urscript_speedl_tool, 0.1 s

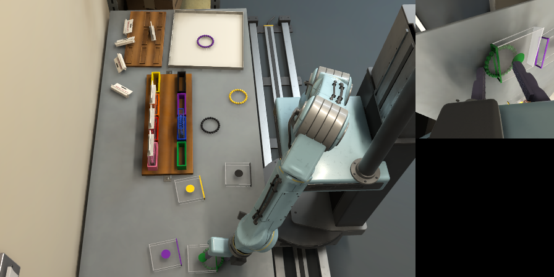R 53 1265 403, -37 93 -2, -93 -37 -4, 46. Base. Camera 1281, 0 85 53, 100 0 0

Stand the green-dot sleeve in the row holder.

speedl(in_tool([0.001, 0.057, 0.024, -0.09, -0.01, -0.01]), a=5)
rq_move(94)
set_base([0.000, 0.000, 0.00])
